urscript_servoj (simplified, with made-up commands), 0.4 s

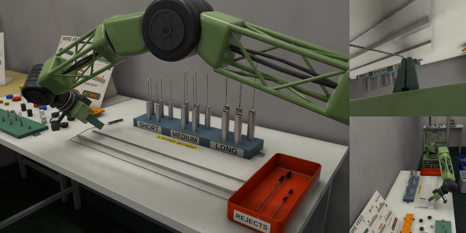R joints -10 68 48 -41 86 -56, 1096 29 816, -15 -69 -71, 98 -21 0, 0. Torso joints 562. Base. Camera 292 669 1206, 58 -74 -33, -79 -62 -1
servoj([-0.1807, 1.1940, 0.8450, -0.7159, 1.4944, -0.9705])
rq_move(254)
set_torso([0.562])
set_base([0.000, 0.000, 0.0000])

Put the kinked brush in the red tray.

servoj([-0.1866, 1.0184, 1.2402, -0.7113, 1.3206, -0.8295])
rq_move(255)
set_base([0.000, 0.000, -0.0002])
